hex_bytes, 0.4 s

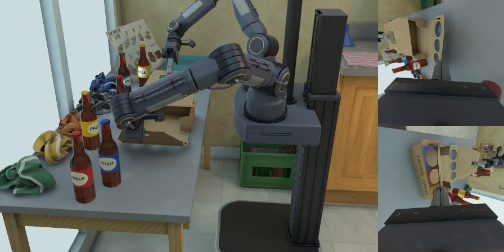R -92 531 1664, -12 66 -74, -9 -75 -65, 1. L -164 579 1175, 10 67 73, -9 74 -67, 1. Base. Camera 719, -1 43 90, 100 1 0

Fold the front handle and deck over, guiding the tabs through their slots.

7FF804804800800800FFF7F6604733800800800FFF800800800
